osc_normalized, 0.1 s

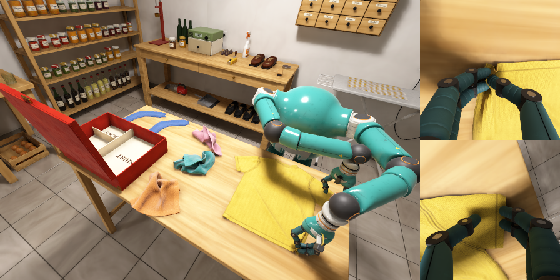R 390 214 22, 1 2 -100, 45 89 2, 28, tips 0 -23 146, 12 22 147, -12 22 147. L 686 137 20, 15 -16 -98, -2 -99 16, 0, tips 0 4 142, 12 -7 144, -12 -7 144. Base. Camera 1116 -7 714, -68 -37 -63, -51 86 5

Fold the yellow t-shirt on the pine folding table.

[0.000, 0.000, -0.009, 0.000, 0.000, 0.000, 0.55, 0.000, 0.000, 0.000, 0.000, 0.000, 0.000, 0.000, 0.000, 0.000, 0.000, 0.000, 0.000, 0.000, 0.000, 0.000, 1.00, 0.000, 0.000, 0.000, 0.000, 0.000, 0.000, 0.000, 0.000, 0.000, 0.000, 0.000, 0.000]
